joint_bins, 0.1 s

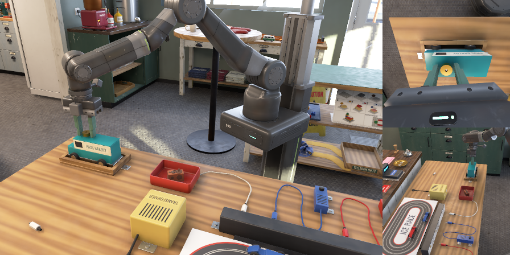R joints 12 62 46 0 72 133, 715 -207 105, 0 0 -100, -57 82 0, 36. Torso joints 487. Base. Camera 1031 675 547, -59 -68 -43, -76 65 2

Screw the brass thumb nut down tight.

128 128 128 128 128 85 84 128 128 128 128
